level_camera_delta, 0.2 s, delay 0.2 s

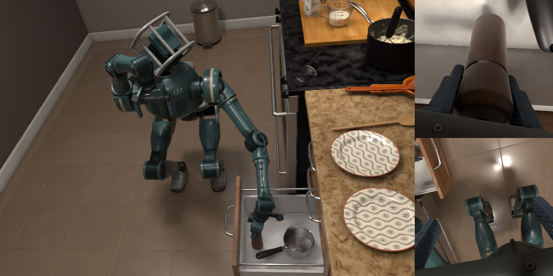R -323 865 1095, 0 100 0, -100 0 9, 110. L -7 1489 954, -26 96 7, -29 -1 -96, 47. Camera 1830, -10 68 73, 99 15 0

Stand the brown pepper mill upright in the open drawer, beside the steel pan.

R500500500 L501530501500500500491
